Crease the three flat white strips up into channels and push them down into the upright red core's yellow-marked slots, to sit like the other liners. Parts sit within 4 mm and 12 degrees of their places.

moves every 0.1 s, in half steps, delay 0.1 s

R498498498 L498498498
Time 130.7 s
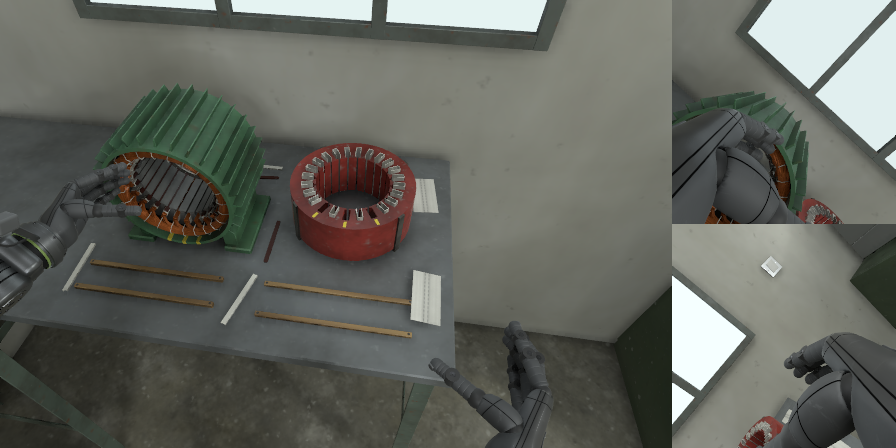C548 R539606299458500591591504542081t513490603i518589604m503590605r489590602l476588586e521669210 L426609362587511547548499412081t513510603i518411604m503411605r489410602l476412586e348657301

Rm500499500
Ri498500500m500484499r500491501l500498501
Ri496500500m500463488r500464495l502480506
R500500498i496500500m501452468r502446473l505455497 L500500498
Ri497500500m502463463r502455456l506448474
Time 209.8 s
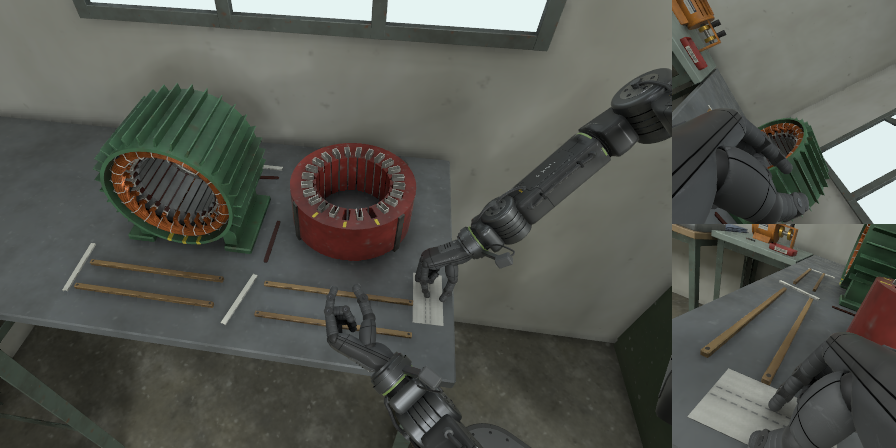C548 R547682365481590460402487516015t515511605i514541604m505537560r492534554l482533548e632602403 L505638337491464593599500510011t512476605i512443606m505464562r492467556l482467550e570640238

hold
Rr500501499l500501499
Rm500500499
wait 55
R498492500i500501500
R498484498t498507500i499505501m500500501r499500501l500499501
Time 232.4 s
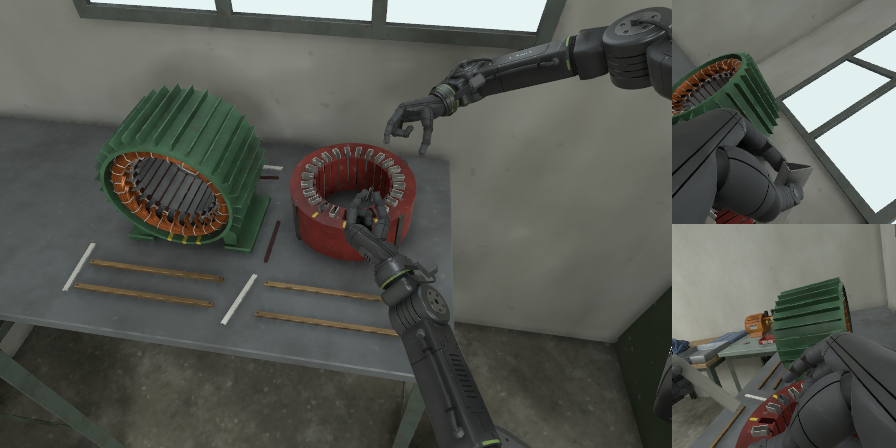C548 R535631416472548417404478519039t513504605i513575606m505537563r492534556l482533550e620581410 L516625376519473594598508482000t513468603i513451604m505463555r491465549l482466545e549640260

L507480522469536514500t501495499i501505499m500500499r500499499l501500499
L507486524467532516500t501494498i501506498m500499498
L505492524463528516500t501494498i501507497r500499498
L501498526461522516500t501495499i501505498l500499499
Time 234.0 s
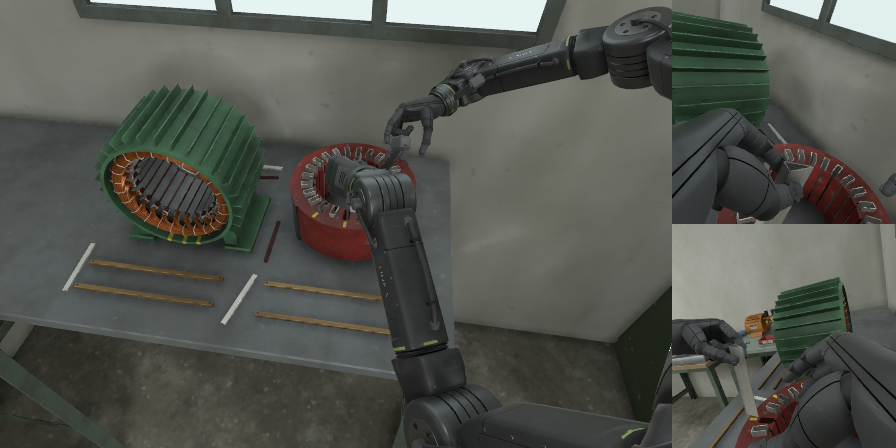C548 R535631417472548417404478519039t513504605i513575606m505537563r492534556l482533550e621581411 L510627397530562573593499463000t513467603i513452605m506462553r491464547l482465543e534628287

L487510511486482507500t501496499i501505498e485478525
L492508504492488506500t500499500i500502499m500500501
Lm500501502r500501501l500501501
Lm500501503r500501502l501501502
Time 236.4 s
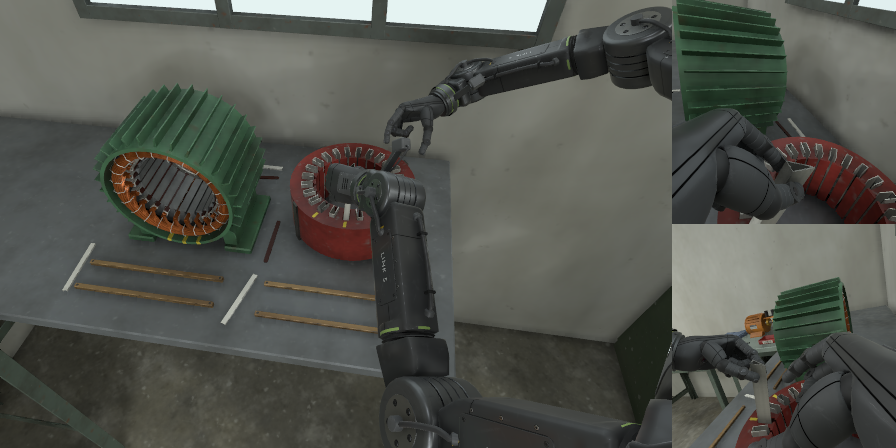C548 R535631416472548417404478519039t513504605i513575606m505537563r492534556l482533550e621581411 L509636399523562575596499472000t513468604i513451605m506463557r491465550l482467546e528626286

hold
Lt499498499
hold
hold
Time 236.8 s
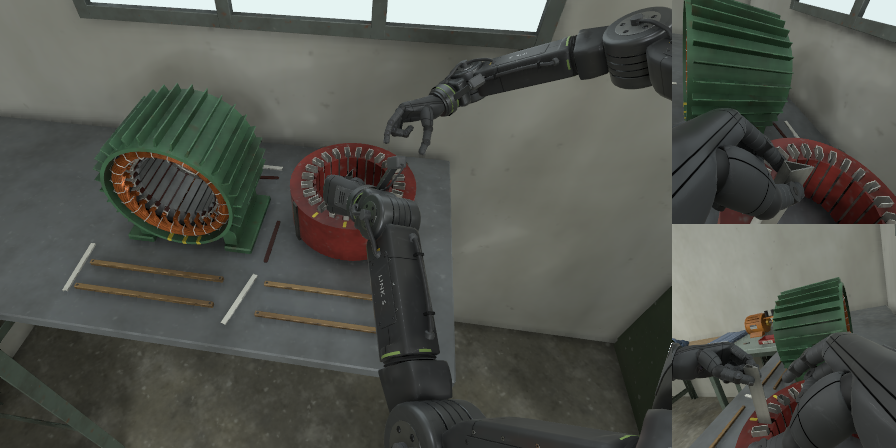C548 R535631416472548417404478519039t513504605i513575606m505537563r492534556l482533550e621581411 L508637397525554580596498472000t513468604i513451605m506463557r491465550l482467546e530629281

L497510490504500500500
L493524482
L493540482498500500500t500498500
L497550488490500503500
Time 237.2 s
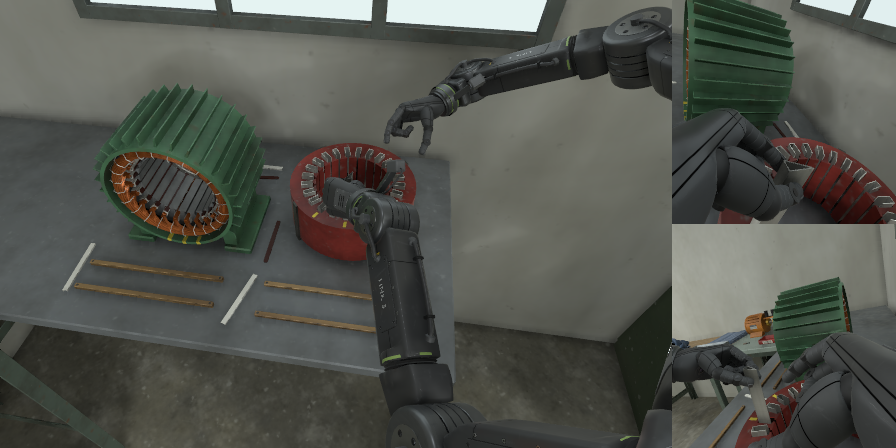C548 R535631417472548417404478519039t513504605i513575606m505537563r492534556l482533550e621581411 L508639396524553581596499472000t512468603i513451605m506463557r491465550l482467546e530629280

L500554494482500505500
L500558498478500507500
L500552500480500507500
L500546498486502505500i500502500e497492514
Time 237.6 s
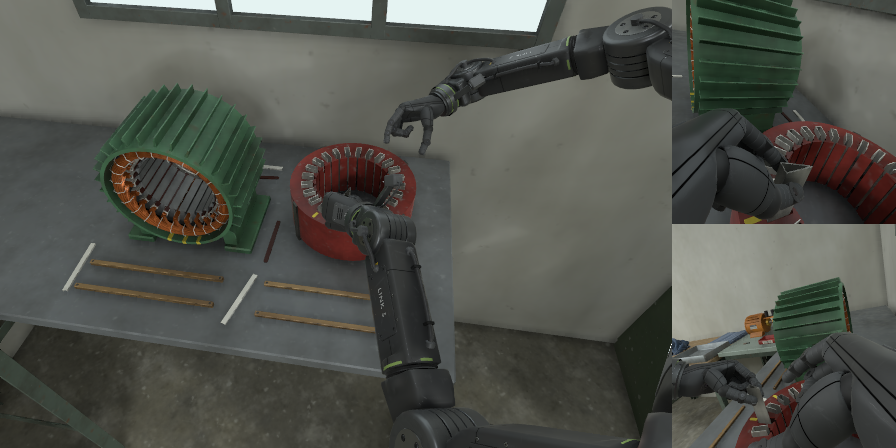C548 R535631417472548417404478519039t513504605i513575606m505537563r492534556l482533550e621581411 L507649395523561576596499472000t512468604i513451605m506463557r491465550l482467546e531630280

L500530498t500499500i500501500e496494508
L500514496496500500500t500501500i500499500
Lt500502500
Lt500502500i500498500
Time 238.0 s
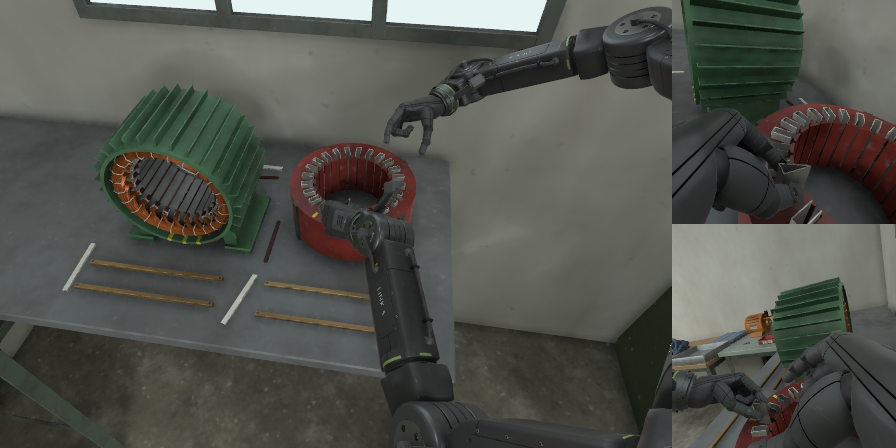C548 R535631416472548417404478519039t513504605i513575606m505537563r492534556l482533550e621581411 L507654395523565572596499471000t512469604i513451605m506463557r491465550l482467546e531629281

Lt500503500i500497500
Lt500507500i499494500m500500501r500500501l500500501
Lt500508500i499492500m500500502r500500502
Li499492500r500500502l500500501
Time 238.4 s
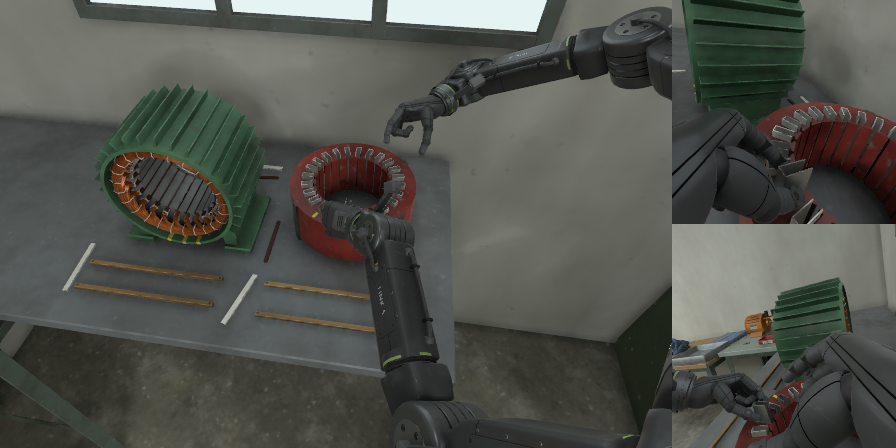C548 R535631417472548417404478519039t513504605i513575606m505537563r492534556l482533550e621581411 L507654395522566572596498472006t512473604i513446605m506463558r492465551l482467546e531629281

Li500497500m500500502l500500501
Li500501500m500500502r500500502l500500501
Ll500500501
Lm500500502l501500501
Lr500500501l501500501
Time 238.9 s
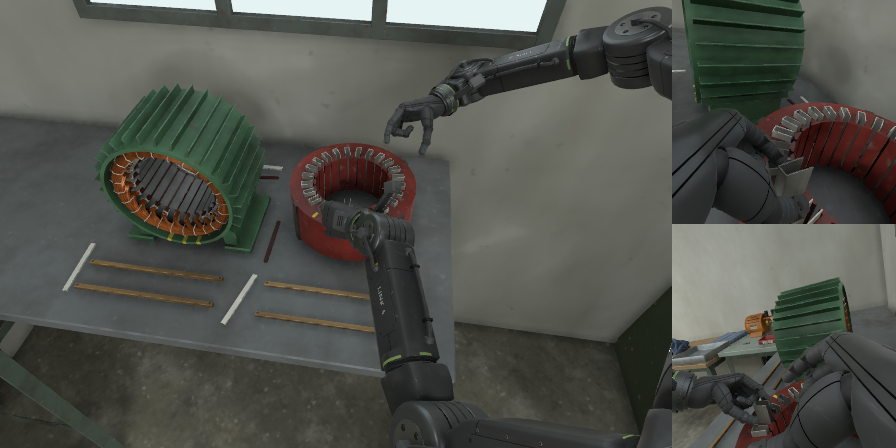C548 R535631416472548417404478519039t513504605i513575606m505537563r492534556l482533550e621581411 L507654395522566572596498472013t512478604i513442605m506463561r492465554l482467548e531629281

Lm499500502l501500501
Ll500500501
Lr500501501l500500501
L496500500
L490500503
L484498503
L480498499
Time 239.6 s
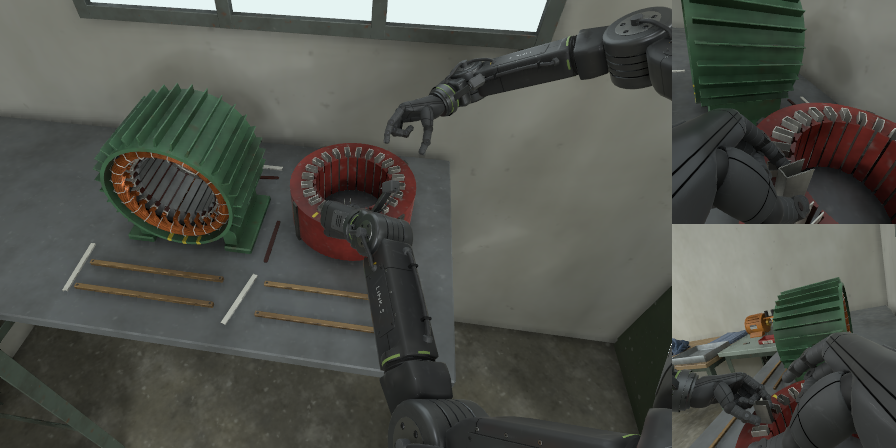C548 R535631416472548417404478519039t513504605i513575606m505537563r492534556l482533550e621581411 L506654395523566572596498472013t512478604i513443605m505464562r492466555l482467549e530629282

L480498495
L484498491
L488498491
hold
